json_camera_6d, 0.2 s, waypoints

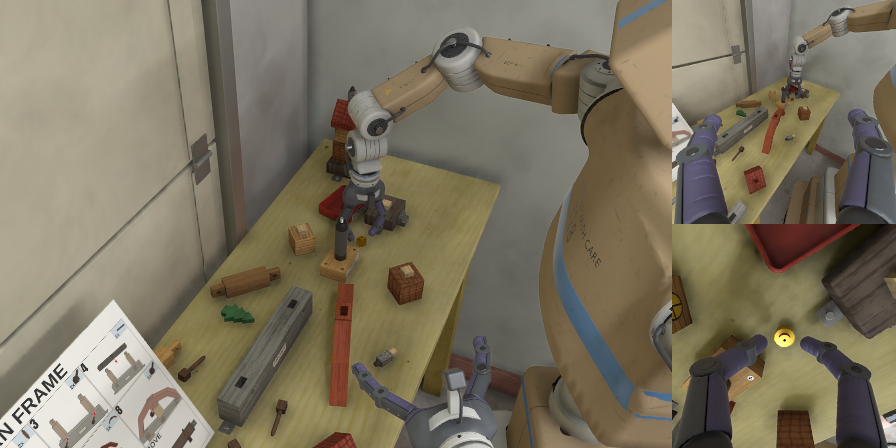R 57 20 1527, -2 76 65, 93 -23 30, 33, tips 0 -25 146, 0 25 147. L 100 160 814, -17 -46 87, 98 -20 9, 126, tips 0 75 146, 0 -74 147. Base. Camera 1035, 3 -76 -65
{"right": {"position": [0.057, 0.020, 1.527], "rotation": [-0.379, -0.606, 0.700, 0.925, -0.231, 0.301], "gripper": 0.033, "thumb": [0.000, -0.025, 0.146], "index": [0.000, 0.025, 0.147]}, "left": {"position": [0.100, 0.160, 0.814], "rotation": [-0.135, -0.866, -0.481, 0.976, -0.200, 0.087], "gripper": 0.126, "thumb": [0.000, 0.075, 0.146], "index": [0.000, -0.074, 0.147]}, "base": [0.000, 0.000, 0.000]}

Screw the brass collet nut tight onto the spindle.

{"right": {"position": [0.057, 0.029, 1.536], "rotation": [-0.378, -0.606, 0.699, 0.925, -0.228, 0.303], "gripper": 0.033, "thumb": [0.000, -0.025, 0.146], "index": [0.000, 0.024, 0.147]}, "left": {"position": [0.101, 0.160, 0.814], "rotation": [-0.133, -0.866, -0.481, 0.976, -0.199, 0.087], "gripper": 0.126, "thumb": [0.000, 0.075, 0.146], "index": [0.000, -0.074, 0.147]}, "base": [0.000, 0.000, 0.000]}
